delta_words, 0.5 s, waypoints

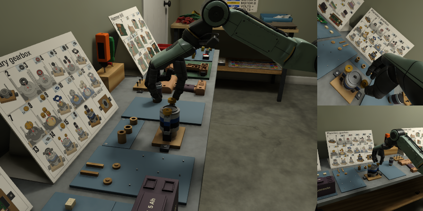R 23 329 788, 1 100 0, -100 1 4, 29, tips 14 30 149, 31 79 150, 8 78 150, -13 49 79. Camera 437, 0 42 91, 100 0 0

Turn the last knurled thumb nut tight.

R right 22 away 4 tipaway 0 close 4t506504500i500500500m499500500r500500500
